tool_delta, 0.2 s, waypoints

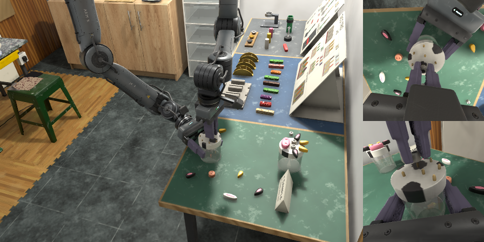R 28 764 826, 62 24 -75, -77 0 -64, 71. L 33 691 818, 1 100 0, 54 -1 84, 13. Base. Camera 806, -6 61 79, 100 9 0

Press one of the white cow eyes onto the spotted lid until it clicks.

R500500500500500500495 L500500508500500500488 B500500500
